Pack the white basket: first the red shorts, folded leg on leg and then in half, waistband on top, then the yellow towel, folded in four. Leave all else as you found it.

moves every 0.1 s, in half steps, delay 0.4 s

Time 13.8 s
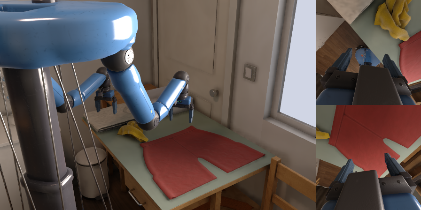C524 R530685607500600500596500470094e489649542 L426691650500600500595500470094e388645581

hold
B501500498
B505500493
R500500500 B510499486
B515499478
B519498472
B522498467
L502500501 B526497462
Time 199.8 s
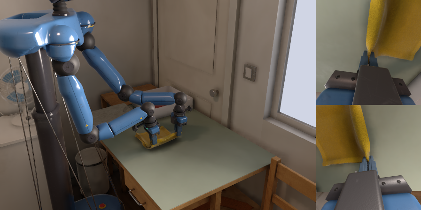C524 R494724618511598518551510415007e417683573 L528724640495600504448494585008e454665660

R479480534 L480480532489496495500
R479484534499500497500 L479484534489496495500
R478488536498500495500 L479488534489498495500
R478494536 L479494534488498497500
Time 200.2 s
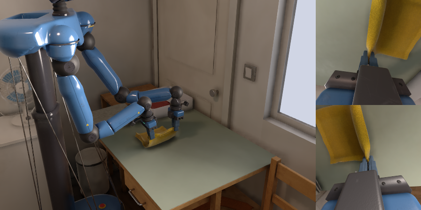C524 R490719624514598516551507414007e416683575 L524719646499600496446502584008e447670664

R479500534499500497500 L479500534488498497500
R479506534500500496500 L479506534488498497500
R479510534500500496500 L480510532488498497500
R479512534500500496500 L480514532488498497500
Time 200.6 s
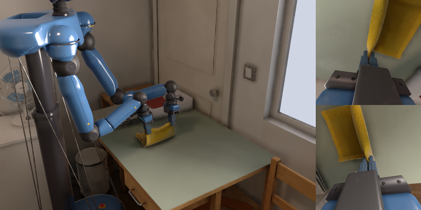C524 R485715632517598515551504414007e416683576 L520715653503599488444511582008e441675670

R479514534500500496500 L480516532490498497500
R481518531500500496500 L481518531490498497500
R482518529 L482518527490498497500
R483518525500500496500 L486518524493498496500
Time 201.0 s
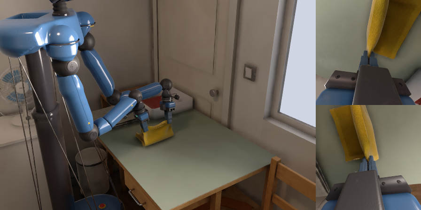C524 R481716639519597514551502414007e415683578 L515716661506598479444520580008e434678674

R486516524 L487520522493498496500
R488518521499500497500 L488520521493498496500
R489520519499500497500 L487520518495498497500
R489522517497500496500 L490522515495498497500
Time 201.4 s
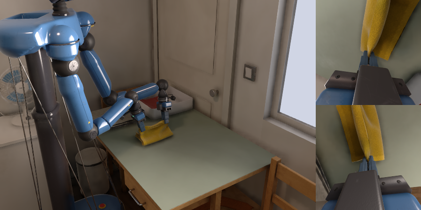C524 R476720647522597514551501414007e414683579 L511720668508596472443527577008e428680677

R490520515 L491522514495498497500
R491520514499500497500 L491522514496496498500
R492520512497498496500 L492522512496498498500
R493518510 L496520509496498498500
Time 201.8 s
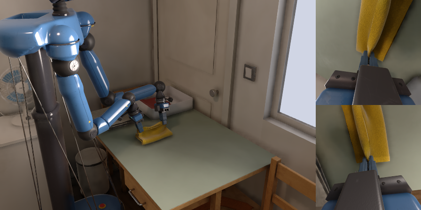C524 R474724651525596513551499414007e413683580 L508724672510594468442532575008e424681678

R494516508498500499500 L496516507
L497510505
R499502502
R500500500
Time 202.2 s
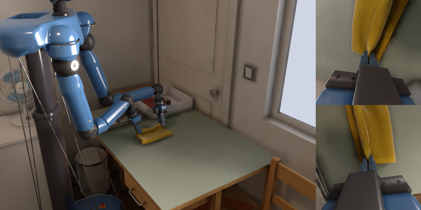C524 R472729655527596512551496414007e413683581 L507729675512593465442535573008e421682679

hold
R500500500500500500525 L498500499500500500524
hold
hold
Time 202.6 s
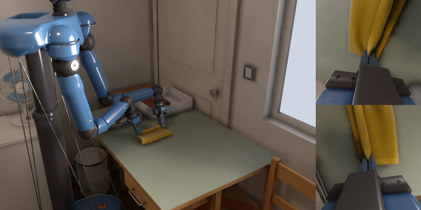C524 R471731656527596511551495414007e413682582 L506732676513592464441536572008e421682679

hold
hold
hold
hold
R496498503502500501500 L497498505
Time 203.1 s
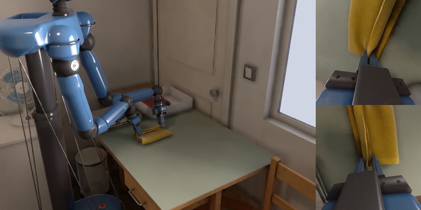C524 R471731656527596511551495414031e413682582 L506732676513593464441536573017e421682679

R494496508503500504503 L495496511
R492494512505500504503 L491492514500500500503
R494490513506500505500 L491490514
R495486511506500505500 L492488512502500501500
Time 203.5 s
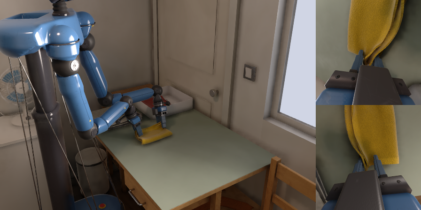C524 R471731656527596511551495414032e413682582 L506732676513592464441536572032e421682679

R496482507506500505509 L494482508504500502509
R498470504508500506500 L498470504505500503500
R499462502508500506513 L500460500509502504505
R500460500508500506500 L499460497515504505500
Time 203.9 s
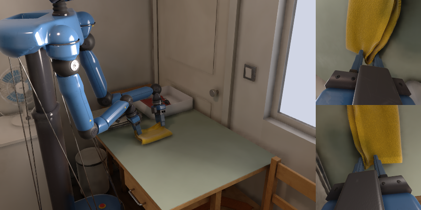C524 R470729658524596515551500414032e413682582 L504730679513593464441536573032e420682680

R501466498507500504504 L498464495519504507503
R505480494505500503500 L502478492519506507500
R510494489505500503503 L505494485519506507503
R516498481505500503500 L510500476521506508500
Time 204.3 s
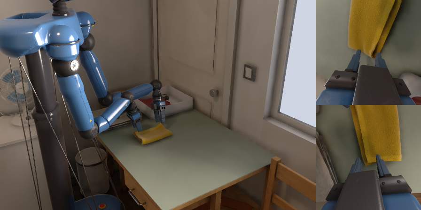C524 R469723659519596520551508414045e414682582 L504723680510595470441530575046e421682680

R519500474 L513500469521506508500
R525500468501500503500 L518500462521506508500
R526500464501500503503 L520500459521506508504
R527500462502500501500 L522498460518506509500
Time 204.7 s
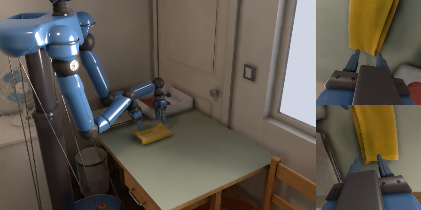C524 R471719657517595525551513415052e414682581 L504720677504599484443516581052e424681678

R526500464 L519500460518504509500
R523500467 L518500464516504508500
R518500471 L515498469513504506500
R512500484 L509498482
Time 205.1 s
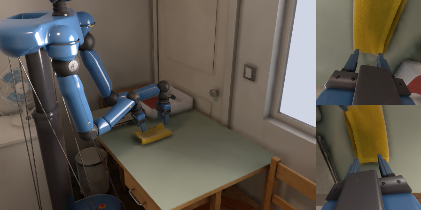C524 R476719650515595526551515415055e414683579 L508720669498600500447499585056e431679674

L503498495503502499500
hold
L499500502500500500500
hold
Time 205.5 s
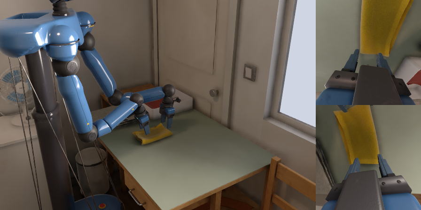C524 R481719643516595527551515415055e414683576 L512719662492599511450487585056e438676668

R498502499 L500502500
R501510498502500501500 L500510500
R502518496 L500518500
R502526496 L500526500502500501500
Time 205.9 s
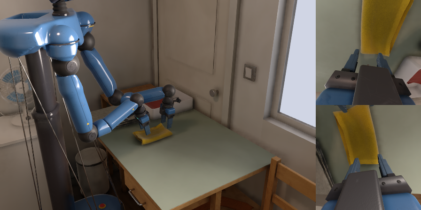C524 R481719643516595526551515415055e414683576 L512719662493599512450486585056e439676668

R502532496 L499532502
R502534496501500503500 L499536502502500501500
R503536495 L497538501
R503536495 L498536499502500501500
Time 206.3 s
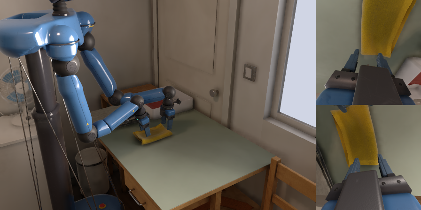C524 R481722643515595527551516415055e414683576 L512722662493599512450486585056e438676668

R503534495 L500532500
R502528496 L502528501
R502522496499500502500 L499522502502500501500
R501512498 L500512500
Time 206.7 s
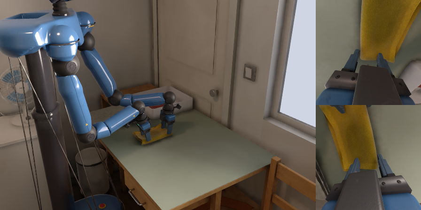C524 R482730642514595527551517415055e413683575 L512731662491599513450484585056e438676668

hold
hold
hold
hold
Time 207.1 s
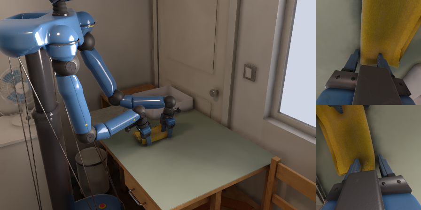C524 R482735641513595527551517415055e413683574 L512736662491598515450483585056e439676668

L498504499
hold
L499504502
R500504500500500500494 L499504502498500499493
R499504502 L496504503
R499504502498500499487 L496504503500500500487
R498502504 L497506505
R497502505498500499480 L497506505499500502480
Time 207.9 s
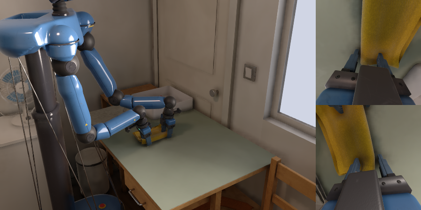C524 R482735641513595528551518416055e413683575 L512736662491598515450483585056e439675667

R497504505 L498504504
R498504504498500499479 L498506504498500499490
R500504500 L498506504
R500506500498500499490 L499506502498500499492
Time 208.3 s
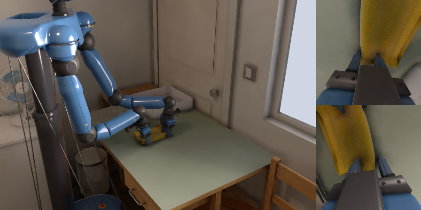C524 R482735641513595528551518416054e413683575 L511736663491598515450482585038e438676668

R500508500500500500490 L498508504
R500508500498500499490 L497508501498500499490
R497508501497500501490 L496506503
R497508501497500501491 L499508502499500502491
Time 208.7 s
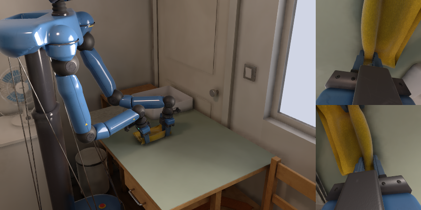C524 R481735643513595528551518416024e413683575 L511736664491598515450482585024e438676668

R497506501 L498508504
R496506503499500502491 L496508503498502499492
L496508503498502499492
R496506503 L496506503500500500492
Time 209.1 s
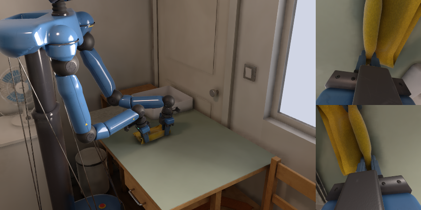C524 R481735643513595528551518416018e413683575 L510736665491599515450483585016e437676669

hold
R496504503
hold
R497504501
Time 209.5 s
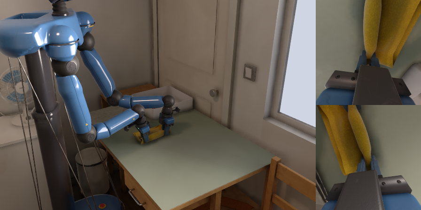C524 R481735644513595528550518416017e413683575 L510736665491599515450483585015e437677669

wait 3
R497486501496498498500 L497490501497498501500
R497468501495494497500 L497470501494496499500
R500456500493492496500 L499456502493494496500
R500450500492492494500 L500450500494492495500
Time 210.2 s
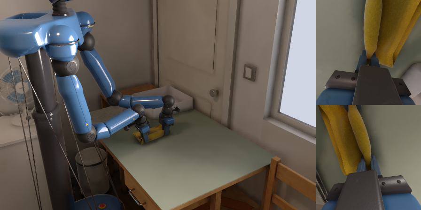C524 R481735644513595528550518416017e413683575 L510736665491599515450483585015e436677669

R501448498490490493500 L500448500494490495500
R502448496488490492500 L498446499491488496500
R502450496486488491500 L497448501488488492500
R504450497486486491500 L498450504487486489500
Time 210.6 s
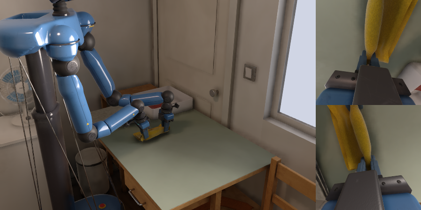C524 R481727644515596525555513417017e413683576 L510729665493599511446487583015e435677670

R504450495486486489500 L496448507486486489500
R506450492483486485500 L494448508482484487500
R509450491483484485500 L491450509481482484500
R511454492483482485500 L490454511484482483500
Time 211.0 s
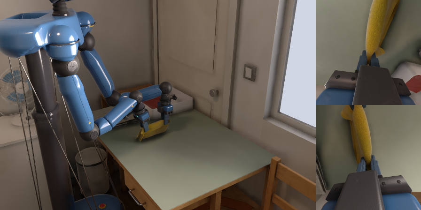C524 R481716643519597518562502422017e415683579 L510717665498600503439496579014e434678671

R512458493484482483500 L493456510486482484500
R512460495486482482500 L493460510486482484500
R512464493488480483500 L494464508486480482500
R515468492488480483493 L494468508486478482500
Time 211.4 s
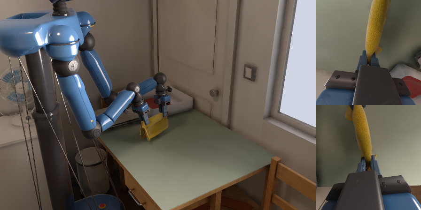C524 R483705642527596509570486430016e417682582 L508706667509599490430513570014e430679674

R517470493488480483493 L494470508488480483500
R519472494488480483493 L494472508490480484500
R519474494490480484500 L496472507490478484500
R519474494492480485500 L499474506490480484500
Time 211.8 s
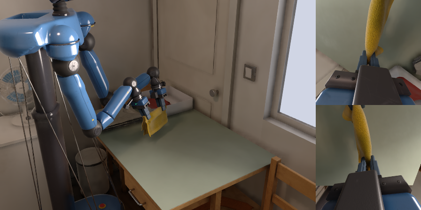C524 R486697640539592504577470444014e418681584 L507697669524595482423530557013e424681676

R521474494494480486500 L503474504492480485500
R522476495495482487500 L505476504495480487500
R524478496495482487500 L505478504496482489500
R523480498495482488500 L505478504496482489500
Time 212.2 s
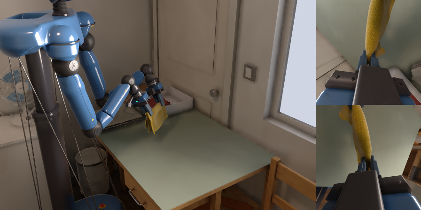C524 R490690639549587504580456459014e418681584 L506691671538590480420543541013e418682676

R523482498496484489500 L506480505496482489500
R523482498498486490500 L505484504496484489500
R521484499499486493500 L503484504497486492500
R519486498499488493500 L501486503499488493500
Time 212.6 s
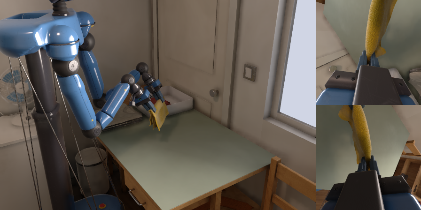C524 R495685638557582508580447473013e418682583 L507686672549585482419552528013e414683676

R510492498 L502492501
hold
hold
R500500500
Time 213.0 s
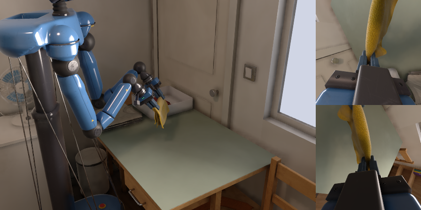C524 R500682638560579513579442482013e419681583 L507682673556582487420558518013e412684675

L499500502498498499500
hold
L500498500
hold
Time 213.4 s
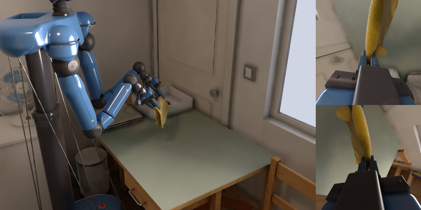C524 R501681638561578514579441483013e419681583 L508682673557581488421559517013e411684675

hold
B500500504
B501500513
R500500500498498499500 B502500525
B502501536
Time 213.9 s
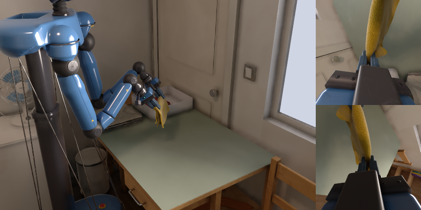C524 R501681637561578514579441483013e419681583 L508682673558581488421559516013e411684675

B503501546
B503501555
L499500502 B504501562
R498498499 B504502568
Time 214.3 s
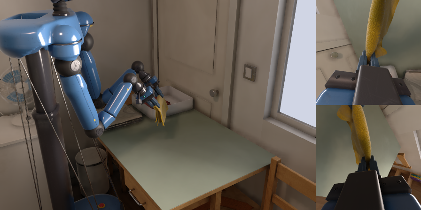C524 R500681644560578517580441488013e421681584 L505682679558581491420559512013e409684676

B504502573
B504502576
B505501576
B505501575
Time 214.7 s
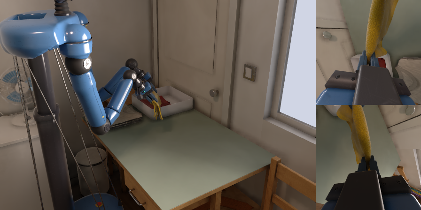C524 R496681665557578527580441503013e427681591 L494682701559581501419559498013e401684681

B504501572
B504502567
B504501561
B503501553
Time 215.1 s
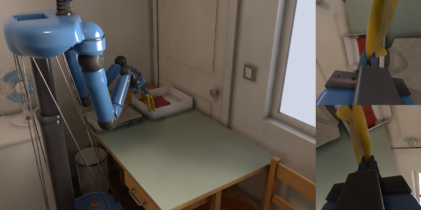C524 R484681691549578540578440521012e434681604 L474682726557581514422559479013e388684684

B502501544
B502501534
B502500523
B501500510
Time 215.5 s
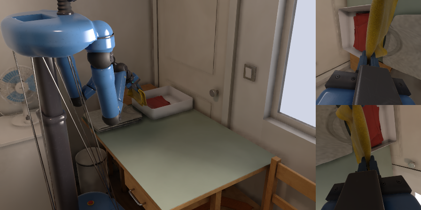C524 R469681711540578549572440536012e439681616 L453682743553581526428559464013e377684685

hold
hold
hold
hold
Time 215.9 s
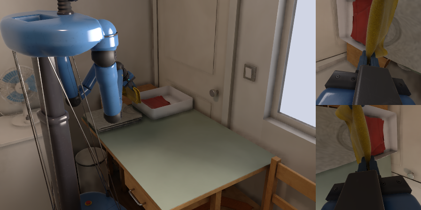C524 R461681719535578552568440543012e440681622 L442682749551581531432559457013e370684684

hold
hold
hold
hold
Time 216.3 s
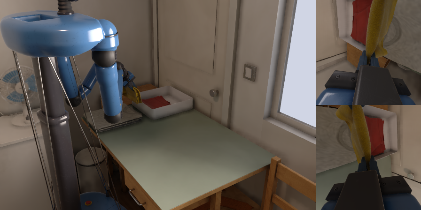C524 R462681718535578552568440542012e440681622 L442682749551581531431559458013e370684684

hold
hold
hold
hold
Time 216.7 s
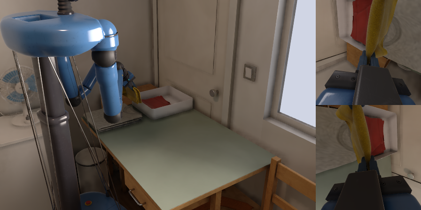C524 R462681718535578552568441543012e440681622 L442682749551581531431559457013e370684684

hold
hold
hold
hold
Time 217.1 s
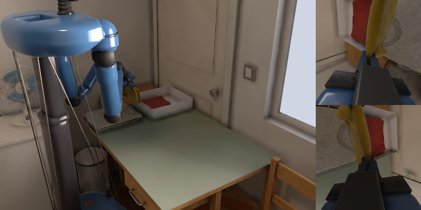C524 R462681718535578552568440542012e440681622 L442682749551581531432559457013e370684684

hold
hold
hold
hold
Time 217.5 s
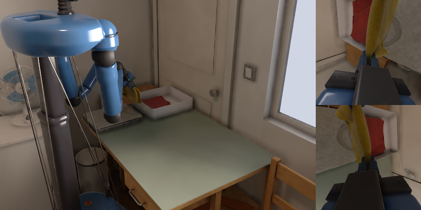C524 R462681718535578552568440542012e440681622 L442682749551581531431559457013e370684684

hold
hold
hold
R513500511 L513500511
R527500522 L527500522500500500500
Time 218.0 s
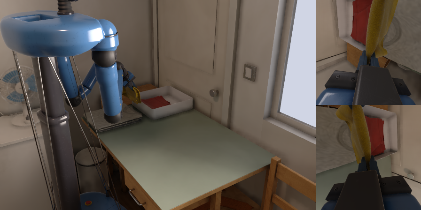C524 R462681718535578552568440542012e440681622 L442682749551581531431559457013e370684684

R538500532499502502500 L538500532
R542500536 L542500536500500500500
R546502538 L548500539
R550502540 L551500541500500500500
R554500544500502500500 L555500542
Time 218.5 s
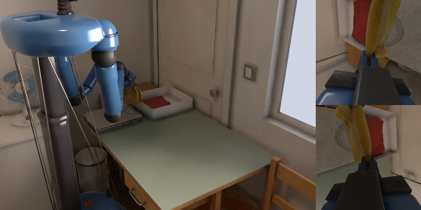C524 R464681721535578552568441543012e440681624 L445682751551581530431559458013e373683687

R558502546 L558500546500500500500
R561504548 L560502549
R565506549 L564504551
R567508550 L568508553
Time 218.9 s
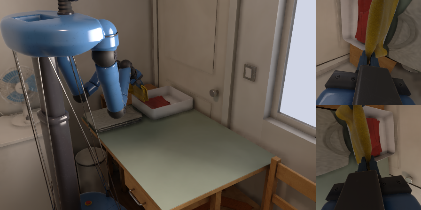C524 R475682729535578552569441542012e444678632 L456682760550581530431559458013e381681695

R567510550 L568510551
R566512548 L567512550
R564516547 L564514547
R559518542 L559518542
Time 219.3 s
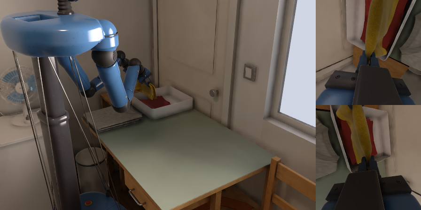C524 R488683740535578551570442541012e450674641 L469683771550581530430558458013e391675704

R556522536 L557522539
R551528532 L553528533
R549532528 L549532528
R541536525 L541536525
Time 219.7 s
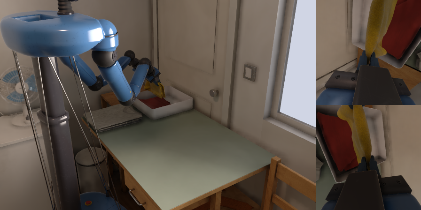C524 R503686751535578551570442541012e457667650 L484686782550581530430558458013e401668713

R536536522 L536536522
R531534518 L531534519
R524528514 L526528515
R513516506 L514516507
